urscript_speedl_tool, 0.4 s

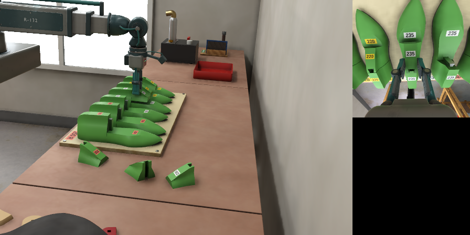R -124 404 1428, 0 100 0, -15 0 -99, 28. Camera 493, 2 33 94, 100 -5 0

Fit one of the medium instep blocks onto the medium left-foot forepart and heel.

speedl(in_tool([0.000, 0.000, 0.016, 0.00, 0.00, 0.02]), a=5)
rq_move(124)
